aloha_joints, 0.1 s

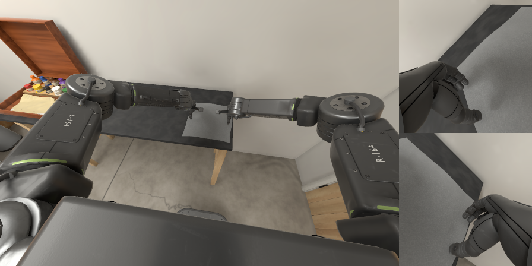R joints 87 20 -118 79 -131 49 -93, 624 -79 875, 0 0 -100, 100 -3 0, 50, tips 13 8 105, 17 71 105, 4 71 105, -11 71 102, -23 73 91. L joints 86 27 -117 80 49 -44 78, 630 124 875, 0 0 -100, -100 3 0, 50, tips 13 -8 105, 18 -71 105, 4 -70 106, -11 -71 102, -24 -72 92. Torso joints 766. Base. Head 8 55. Camera 126 11 1425, 56 8 -82, 14 -99 0
[1.502, 0.469, -2.042, 1.389, 0.858, -0.773, 1.364, 0.61, 0.013, -0.008, 0.105, 0.018, -0.071, 0.105, 0.004, -0.070, 0.106, -0.011, -0.071, 0.102, -0.024, -0.072, 0.092, 1.513, 0.347, -2.067, 1.372, -2.291, 0.860, -1.628, 0.62, 0.013, 0.008, 0.105, 0.017, 0.071, 0.105, 0.004, 0.071, 0.105, -0.011, 0.071, 0.102, -0.023, 0.073, 0.091, 0.766, 0.000, 0.000, 0.000, 0.141, 0.961]

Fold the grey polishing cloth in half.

[1.467, 0.459, -2.044, 1.360, 0.830, -0.753, 1.377, 0.62, 0.013, -0.008, 0.105, 0.018, -0.071, 0.105, 0.004, -0.070, 0.106, -0.011, -0.071, 0.102, -0.024, -0.072, 0.092, 1.480, 0.336, -2.072, 1.346, -2.316, 0.845, -1.609, 0.63, 0.013, 0.008, 0.105, 0.017, 0.071, 0.105, 0.004, 0.071, 0.105, -0.011, 0.071, 0.102, -0.023, 0.072, 0.092, 0.766, 0.000, 0.000, 0.000, 0.140, 0.960]
